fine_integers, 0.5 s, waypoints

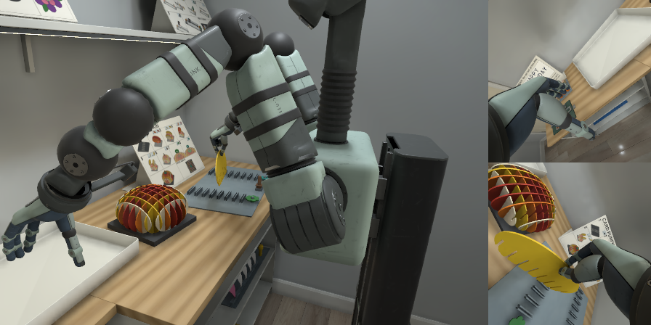R 447 -447 237, -2 -17 -99, 100 2 -3, 0, tips 13 33 104, 14 44 106, 6 37 53, -8 35 48. L 440 349 298, 0 0 -100, -100 0 0, 81, tips 13 10 103, 18 -89 104, 3 -89 105, -11 -90 102. Base. Camera 49 712 607, 24 -92 -31, -96 -27 4
44679,-44729,23683,21225,21641,-2086,0,1263,3324,10430,1445,4402,10579,559,3713,5298,-823,3491,4781,43957,34939,29813,22210,-22205,-29,8060,1264,1028,10332,1774,-8900,10427,338,-8949,10526,-1054,-9013,10208,0,0,0

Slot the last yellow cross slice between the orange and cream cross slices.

44582,-42080,25944,21251,21674,-2085,0,1358,4234,10121,1586,3485,10198,559,3791,5225,-823,3566,4708,43954,34912,29827,22206,-22208,-5,8060,1264,1028,10332,1774,-8900,10427,338,-8949,10526,-1054,-9013,10208,6,61,0
